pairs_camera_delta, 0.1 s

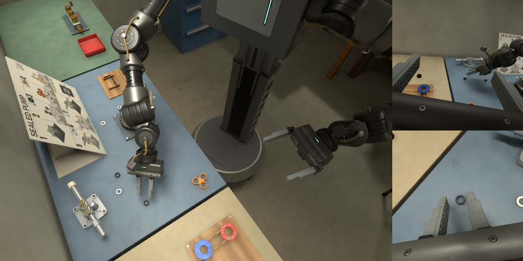R -177 215 815, -11 96 27, -99 -13 7, 28. L 217 72 625, -94 31 -13, -33 -77 55, 110. Base. Camera 868, 1 -54 -84

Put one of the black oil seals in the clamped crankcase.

R: position x=-1 y=+9 z=+5 rotation rx=-0.4 ry=+1.0 rz=+1.6 | L: position x=+0 y=+0 z=+0 | base forward=+0 left=+0 turn_left=+0.0
